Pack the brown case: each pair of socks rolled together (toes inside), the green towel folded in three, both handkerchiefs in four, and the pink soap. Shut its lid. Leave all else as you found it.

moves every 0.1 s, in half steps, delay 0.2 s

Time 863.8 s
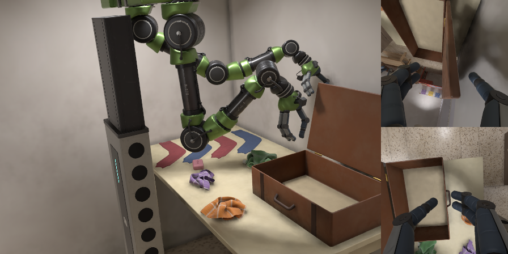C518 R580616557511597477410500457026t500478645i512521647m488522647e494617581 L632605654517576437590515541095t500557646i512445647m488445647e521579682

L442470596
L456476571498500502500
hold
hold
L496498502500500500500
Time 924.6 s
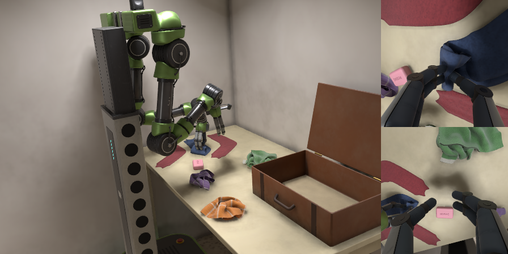C518 R523657701516598508514506401030t500476645i512523646m488523646e456639629 L496694746482593467544538581002t500515644i512496647m488496647e413641744

L500502502
hold
hold
hold
hold
hold
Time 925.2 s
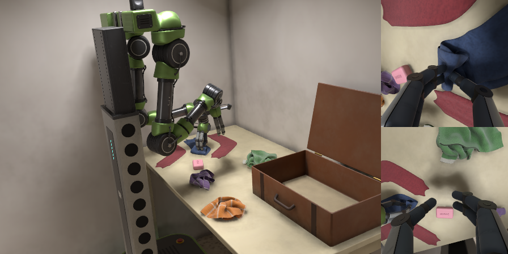C518 R523657701516598508514506401030t500476645i512523646m488523646e456639629 L497695748479590462543544579002t500515644i512496647m488496647e416642743

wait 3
L500500502502500498500t500489496i500510495m500510495
L501502506504500498500t500495498i500502498m500502498
L505500512508500495500t500504500i500488499m500488499
L509498517513500493500t500510501i500481500m500481500
L510496519515500491500t500512501i500481500m500480500
L510494521519500490500t500508501m500487500
L510490523521500488500t500503500i500495500m500495500
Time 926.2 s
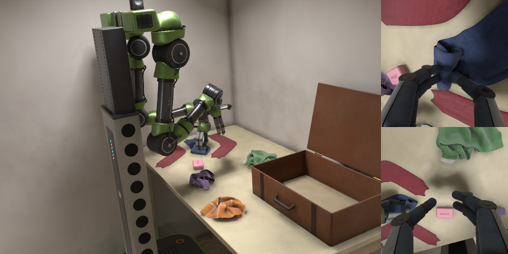C518 R523657701515598508514506401030t500476645i512523646m488523646e456639629 L498695750482592466544539581021t500521645i512483646m488483647e415641743

L510482523523500488500
L509464517525500486500
L503448506527500484500
L495446490525496486500
L484454475521494488500
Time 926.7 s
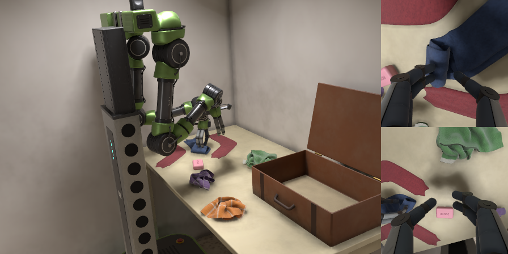C518 R523657701515598508514506401030t500476645i512523646m488523646e456639629 L501691755490598483547520586034t500526645i512475647m488475647e412641744

L479462464517492491500
L477466460515490493500
L475468458515490493500
L477470460513490493500
L482478470508492495500
